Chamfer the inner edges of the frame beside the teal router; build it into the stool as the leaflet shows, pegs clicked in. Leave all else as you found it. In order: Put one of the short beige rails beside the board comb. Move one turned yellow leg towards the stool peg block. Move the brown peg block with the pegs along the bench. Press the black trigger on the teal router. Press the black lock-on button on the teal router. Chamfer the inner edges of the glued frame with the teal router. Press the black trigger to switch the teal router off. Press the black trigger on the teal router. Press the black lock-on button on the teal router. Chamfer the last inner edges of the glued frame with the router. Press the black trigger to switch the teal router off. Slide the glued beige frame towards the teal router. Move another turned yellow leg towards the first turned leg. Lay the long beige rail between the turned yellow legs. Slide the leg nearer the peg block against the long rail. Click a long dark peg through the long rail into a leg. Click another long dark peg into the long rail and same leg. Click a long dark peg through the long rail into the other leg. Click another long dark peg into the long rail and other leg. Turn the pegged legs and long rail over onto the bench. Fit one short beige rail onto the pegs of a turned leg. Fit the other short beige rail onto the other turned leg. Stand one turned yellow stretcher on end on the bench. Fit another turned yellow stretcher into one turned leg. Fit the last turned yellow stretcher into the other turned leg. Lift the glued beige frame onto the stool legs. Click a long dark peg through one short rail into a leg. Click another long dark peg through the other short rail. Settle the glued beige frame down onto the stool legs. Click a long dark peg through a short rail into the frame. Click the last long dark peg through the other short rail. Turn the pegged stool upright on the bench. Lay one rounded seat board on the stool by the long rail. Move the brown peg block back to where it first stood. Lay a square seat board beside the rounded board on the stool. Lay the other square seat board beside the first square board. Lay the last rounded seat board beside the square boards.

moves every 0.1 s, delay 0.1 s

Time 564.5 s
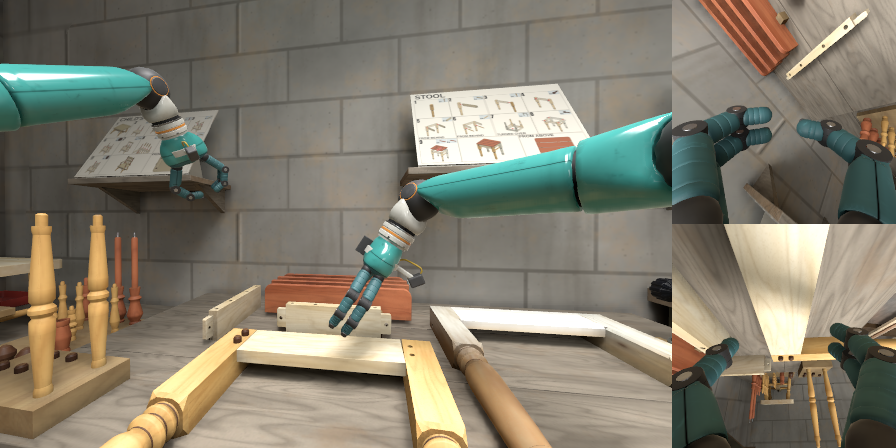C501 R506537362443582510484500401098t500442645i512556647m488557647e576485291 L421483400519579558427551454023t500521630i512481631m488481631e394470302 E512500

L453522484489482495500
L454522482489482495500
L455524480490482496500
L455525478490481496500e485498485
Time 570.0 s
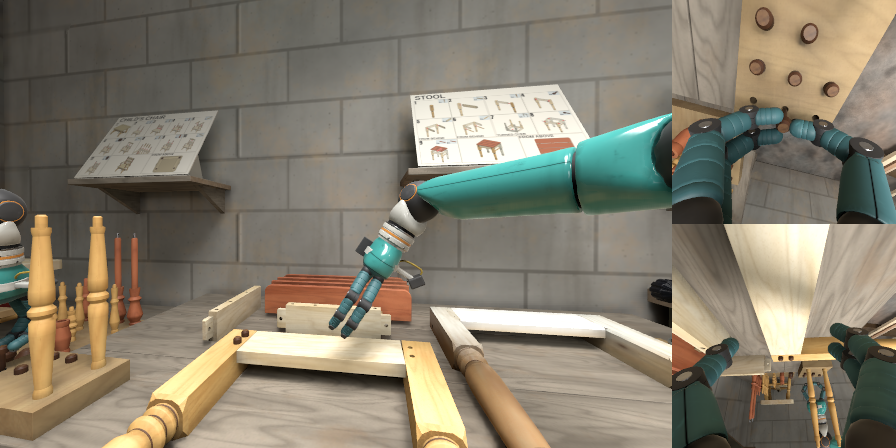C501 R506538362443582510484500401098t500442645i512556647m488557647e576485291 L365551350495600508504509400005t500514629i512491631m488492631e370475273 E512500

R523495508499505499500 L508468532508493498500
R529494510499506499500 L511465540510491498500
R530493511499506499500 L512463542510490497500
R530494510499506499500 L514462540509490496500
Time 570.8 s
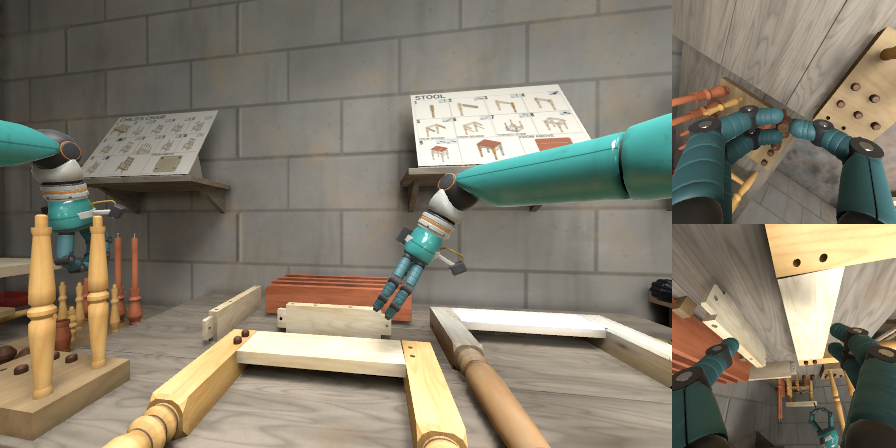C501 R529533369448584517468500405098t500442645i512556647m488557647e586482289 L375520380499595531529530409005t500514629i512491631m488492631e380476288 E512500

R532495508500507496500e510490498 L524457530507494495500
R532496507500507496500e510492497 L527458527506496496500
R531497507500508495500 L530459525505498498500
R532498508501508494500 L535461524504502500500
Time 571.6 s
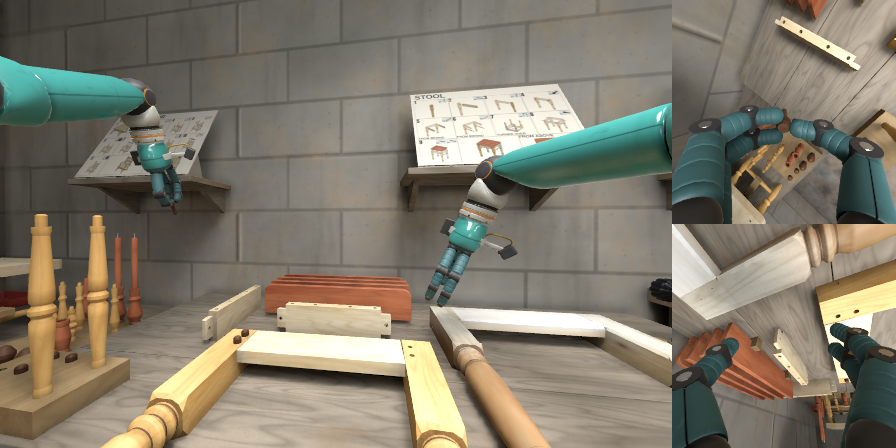C501 R557531376468591527447507415098t500442645i512556647m488557647e592475287 L402488403502590544529542414005t500514629i512491631m488492631e405464308 E512500

R504501502 L549501503499519503500
R500500500 L553499499499520501500e513499506
R500499500 L557499497498520500500
L557500495498519501500t500497499m500501500
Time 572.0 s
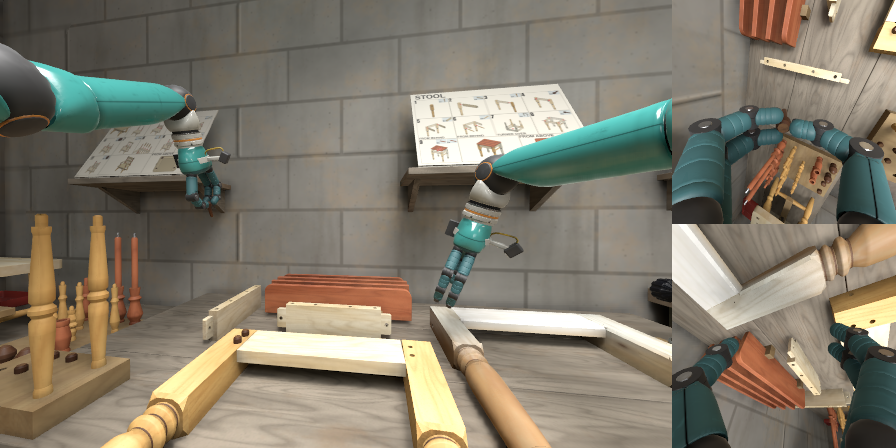C501 R561531377475592530444512418098t500442645i512556647m488557647e592475287 L424489405509591541498541409005t500514629i512491631m488492631e413464313 E512500

L557501493498520501500
L556502491498520501500
L555503488498520502500t500498499
L555506486498521503500
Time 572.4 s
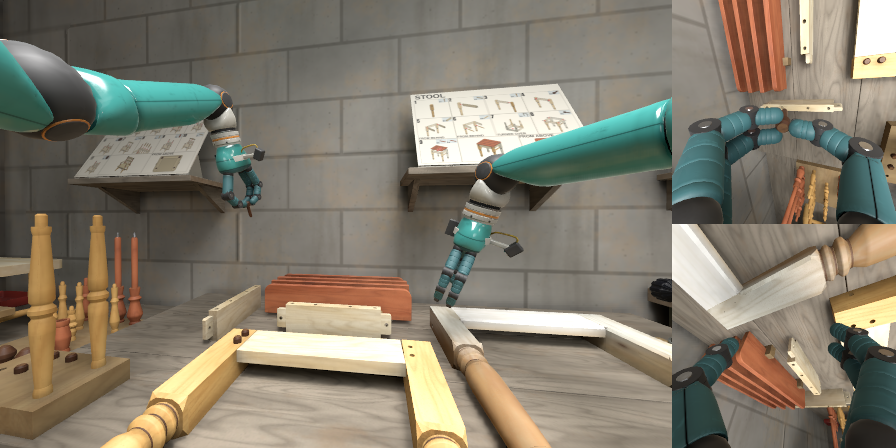C501 R561531377475592530444512418098t500442645i512556647m488557647e592475287 L450489402518592534470538413005t500513629i512491631m488491631e422465316 E512500

L554507485498521503500
L554509483498521503500
L553511480498521503500
L551514479498520504500e522504502
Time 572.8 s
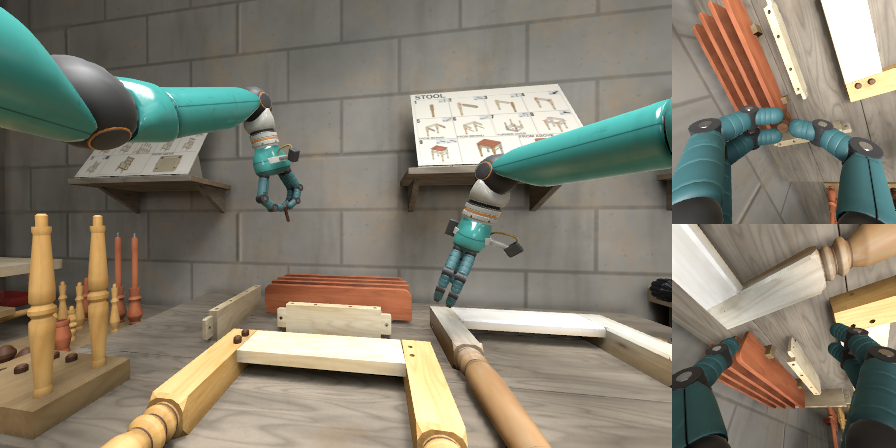C501 R561531377475592530444512418098t500442645i512556647m488557647e592475287 L475492395523594524441533426005t500513629i512491631m488491631e433467318 E512500

L550518478498520505500
L549520476498520505500
L547524475498520505500
L543526475498519505500
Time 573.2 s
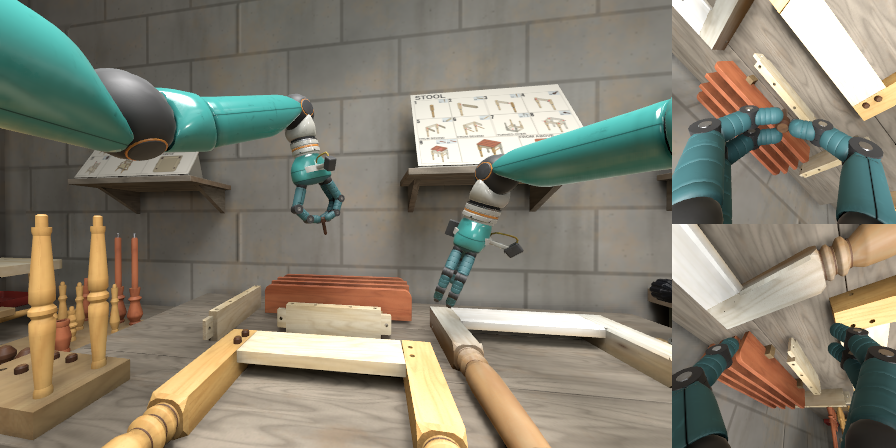C501 R561531377475592530444511418098t500442645i512556647m488557647e592475287 L497500385522596514419526448005t500513629i512491631m488491631e444470319 E512500

L541529473498518506500
L539533472498518506500
L536535472498517506500
L532538472498516506500
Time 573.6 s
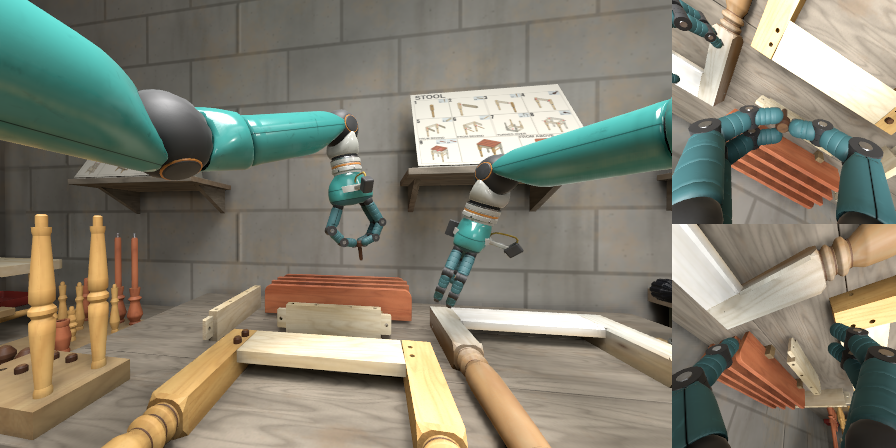C501 R561531377475592530444512418098t500442645i512556647m488557647e592475287 L516513373516599506405517472005t500513629i512491631m488491631e455476318 E512500

L530540472499515506500
L527543472499514507500
L523543472499513507500e522516493
L517536477499511505500
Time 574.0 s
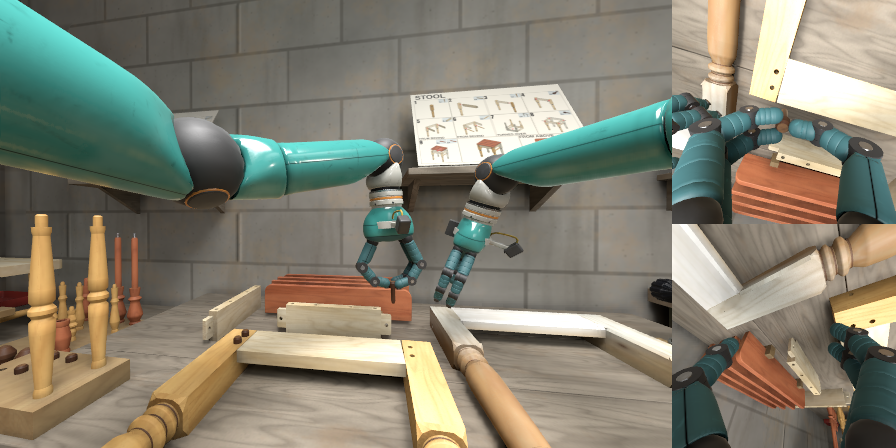C501 R561531377475592530444512418098t500442645i512556647m488557647e592475287 L529531360507600501400507495005t500513629i512491631m488491631e466484315 E512500

L512527483500508504500
L506515491500504502500
hold
hold
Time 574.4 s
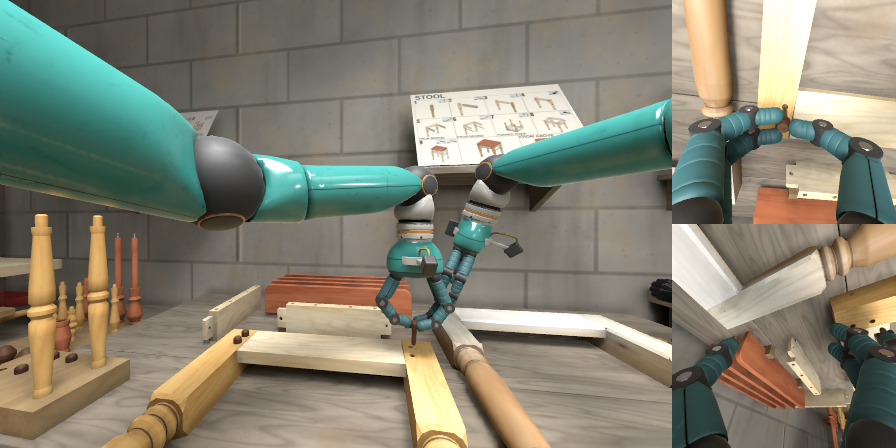C501 R561531377475592530444512418098t500442645i512556647m488557647e592475287 L535543352500600500400500508005t500513629i512491631m488491631e471489313 E512500

hold
L499504502501500500500
L499508504503500501500
L499508503
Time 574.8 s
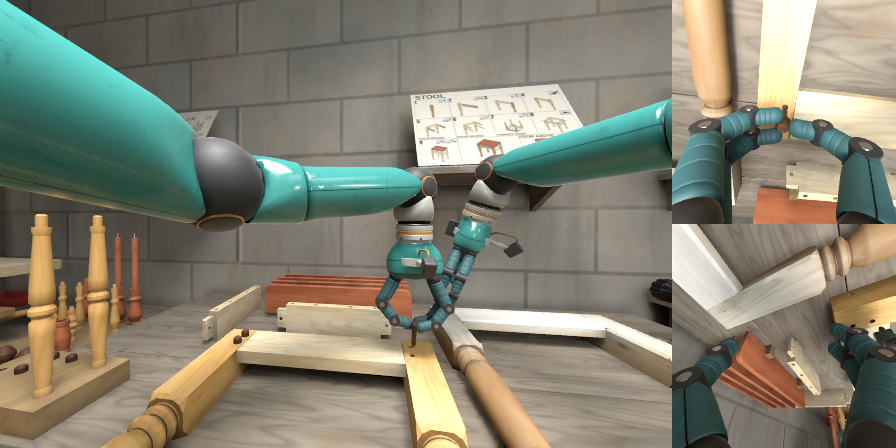C501 R561531377475592530444512418098t500442645i512556647m488557647e592475287 L534544352500600501400500508005t500513629i512491631m488491631e471490313 E512500

L500505501
L500503501
hold
L500500500
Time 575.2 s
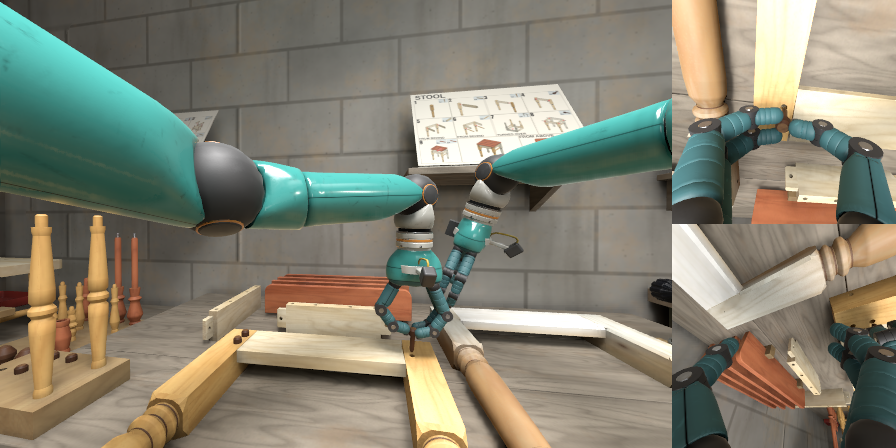C501 R561531377475592530444512418098t500442645i512556647m488557647e592475287 L534547353499600503400499508005t500513629i512491631m488491631e471491312 E512500

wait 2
Lm500502499
L500501500t500497498
L500502499
L500502499
